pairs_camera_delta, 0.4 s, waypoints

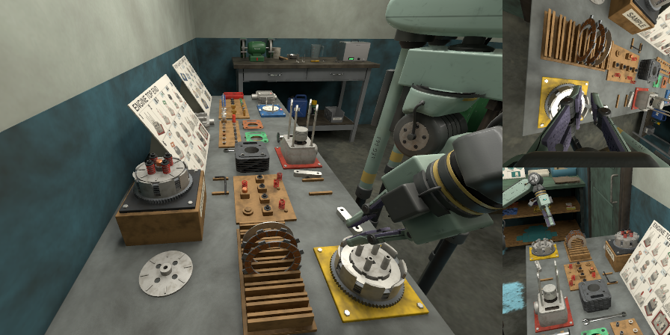R 168 94 367, -26 50 83, -22 -87 45, 15. Base. Camera 431, 1 -86 -51

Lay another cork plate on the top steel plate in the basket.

position x=-72 y=-27 z=+7 rotation rx=-24.6 ry=+12.3 rz=-3.7 | base forward=+0 left=+0 turn_left=+0.0
